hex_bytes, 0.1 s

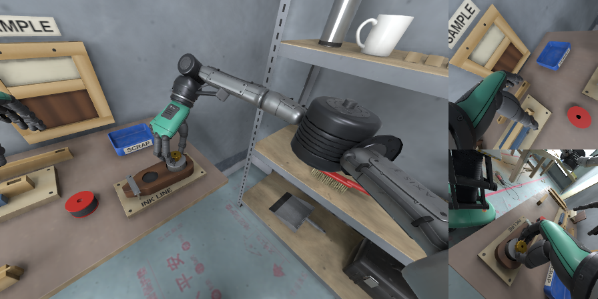R -113 313 341, -1 100 -1, -55 -1 -83, 23, tips 15 28 124, 24 67 125, 6 65 125, -10 43 56, -22 42 51. L -401 233 270, 0 100 0, 23 0 -97, 96, tips 15 12 123, 21 -106 124, 4 -106 125, -13 -107 122, -28 -104 102. Base. Camera 391, 5 64 76, 100 -7 0

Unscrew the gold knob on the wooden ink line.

7FA8027F47F37FE726EA7800800800800800800800800800800800800800800800800800800800800800000800800800800800800800800800800800800800800800800800800
